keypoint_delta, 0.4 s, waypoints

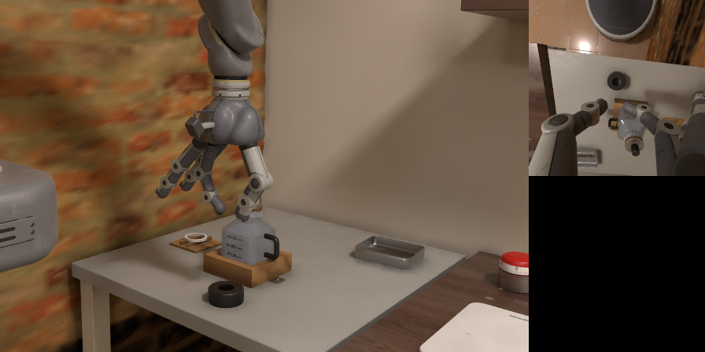R -50 254 939, 1 100 0, -82 1 58, 24, tips 0 -28 175, 30 121 160, 0 20 175, -30 122 159. Base. Camera 420, 1 21 98, 100 -3 0

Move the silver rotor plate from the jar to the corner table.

R519469578504500495495501502t500499501i500503497m500505503r500502498 B500500500
